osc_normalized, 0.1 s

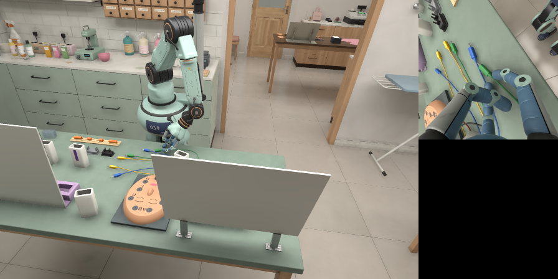R 303 95 26, 21 -61 -76, -25 72 -65, 26, tips 0 29 102, 15 8 146, -15 9 147. Base. Camera 1332 417 755, -84 -8 -54, -12 99 4

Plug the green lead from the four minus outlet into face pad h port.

[0.005, -0.018, -0.021, 0.000, 0.000, 0.000, 0.63, 0.000, 0.000, 0.000, 0.000, 0.000, 0.000, 0.000, 0.000, 0.000, 0.000, 0.000, 0.000]
